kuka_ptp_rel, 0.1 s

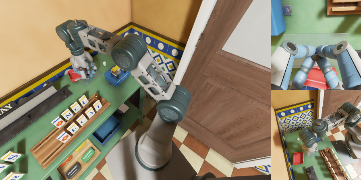R joints 60 -89 42 56 0 82 -35, 570 95 89, -1 0 -100, 44 90 -1, 10, tips 0 -14 156, 14 0 157, 0 15 156, -15 0 156. Torso joints 513. Base. Camera 2 126 635, 50 -31 -81, -52 -85 0

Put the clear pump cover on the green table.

PTP_REL {A1 0.26, A2 -0.42, A3 1.16, A4 1.02, A5 -0.02, A6 -2.20, A7 0.18}
GRIP(0.0)
